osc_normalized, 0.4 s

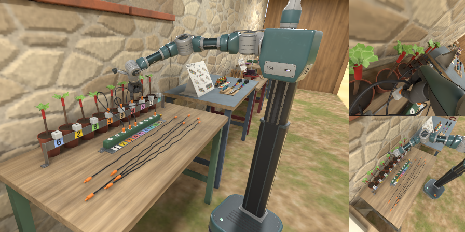R 386 -708 170, 4 -4 -100, -71 -70 0, 0, tips 15 37 125, 17 53 126, 7 44 68, -10 41 61, -21 40 55. Base. Camera 1121 339 558, -68 -63 -37, -69 72 6

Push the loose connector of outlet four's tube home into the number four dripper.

[-0.010, 0.009, -0.053, 0.000, 0.000, 0.000, 1.00, 0.000, 0.000, 0.000, 0.000, 0.000, 0.000, 0.000, 0.000, 0.000, 0.000, 0.000, 0.000, 0.000, 0.000, 0.000, 0.000, 0.000, 0.000]
